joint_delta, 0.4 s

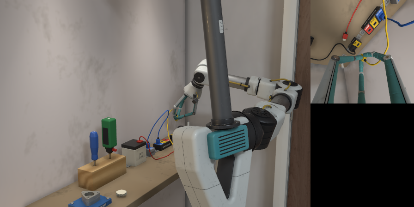R joints 118 76 -98 104 85 -68 4, 700 -471 121, 55 7 -83, 75 41 53, 7, tips 0 -4 195, 12 2 198, -13 3 198. Torso joints 228. Base. Camera -611 755 590, 75 -62 -22, -64 -77 -2

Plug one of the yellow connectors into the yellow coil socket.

R444517498495525598560520t500516493i467485484m533485484 B500500500
